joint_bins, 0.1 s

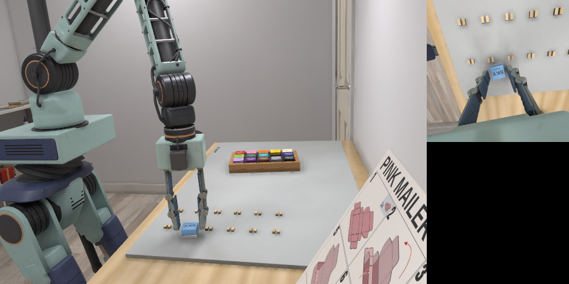R joints 1 44 -26 113 36 31 28, 444 -169 50, 0 -1 -100, 98 18 0, 44. Torso joints 422. Base. Camera 703 -858 401, -26 94 -24, 97 25 -8

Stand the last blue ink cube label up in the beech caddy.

128 128 128 128 128 128 128 48 128 128 128 128
